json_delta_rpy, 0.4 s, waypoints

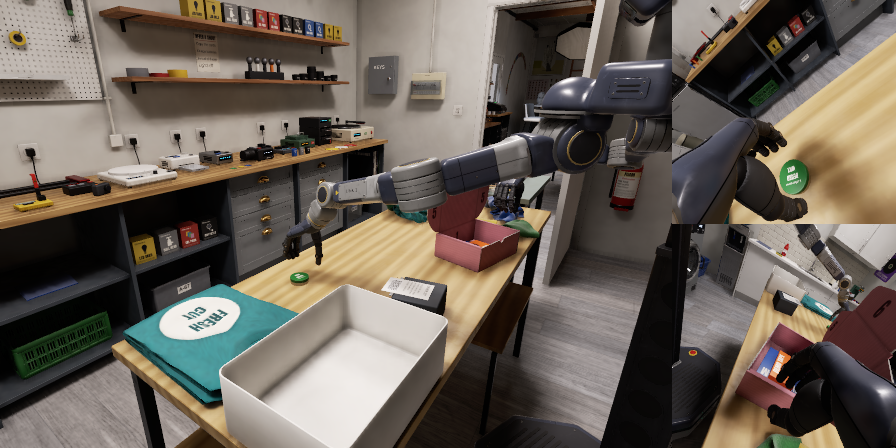R 443 -222 937, -21 19 -96, -14 96 22, 30, tips 15 24 125, 21 69 126, 4 69 126, -12 70 122, -28 72 109. L 598 520 876, 0 0 -100, -93 -36 1, 72, tips 15 -4 125, 21 -90 125, 4 -91 125, -13 -91 122, -28 -93 108. Base. Camera -311 983 1336, 80 -50 -33, -53 -85 -1

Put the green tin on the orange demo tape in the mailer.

{"right": {"position": {"x": -0.2, "y": -0.1, "z": 0.1}, "thumb": {"thumb_x": 0.2, "thumb_y": 0.2, "thumb_z": 0.2}, "index": {"index_x": -0.9, "index_y": 0.3, "index_z": 0.3}, "middle": {"middle_x": 0.0, "middle_y": 0.1, "middle_z": 0.0}, "ring": {"ring_x": 0.0, "ring_y": -0.6, "ring_z": 0.0}, "little": {"little_x": -0.5, "little_y": 0.0, "little_z": 0.0}}, "left": {"position": {"x": 7.9, "y": 15.3, "z": -12.2}, "rotation": {"roll": 0.0, "pitch": 0.0, "yaw": 0.2}, "thumb": {"thumb_x": 0.1, "thumb_y": 0.3, "thumb_z": 0.0}, "index": {"index_x": 0.0, "index_y": -0.2, "index_z": 0.0}, "middle": {"middle_x": 0.0, "middle_y": 0.5, "middle_z": 0.0}, "ring": {"ring_x": 0.0, "ring_y": 0.2, "ring_z": 0.0}}}
